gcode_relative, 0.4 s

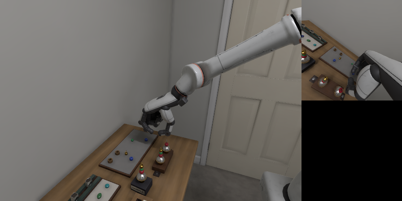R 597 -56 88, -1 0 -100, 100 -1 -1, 7, tips 24 46 155, 25 87 157, 9 61 105, -14 57 94, -31 56 84. Camera 391 516 497, 34 -85 -39, -93 -38 1

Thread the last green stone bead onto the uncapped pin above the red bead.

G91 G1 X82.3 Y-12.9 Z-23.8 A0.0 B0.0 C0.0 S6.2
